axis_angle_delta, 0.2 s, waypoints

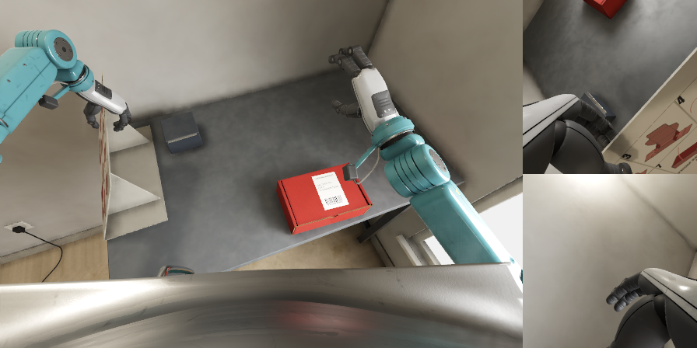R 476 -168 1276, 84 29 -45, 43 15 89, 73, tips 15 3 124, 21 91 125, 4 91 125. L 546 391 1100, -2 51 -86, -27 83 50, 32, tips 16 -23 124, 21 -69 125, 4 -70 125. Base. Camera 82 -3 1607, 50 -2 -86, -4 -100 0

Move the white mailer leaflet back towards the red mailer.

right rotation: -0.05 0.05 -1.00 0.1; thumb: 0.0 0.1 0.0; index: 0.0 0.0 0.0; middle: 0.0 0.0 0.0
left position: -0.1 0.2 -0.4; rotation: -0.09 -0.12 -0.99 0.2; gripper: 2.4; thumb: 0.0 -0.7 -0.1; index: 0.0 0.6 -0.1; middle: 0.0 0.2 -0.1
base: 0.0 0.0 0.0
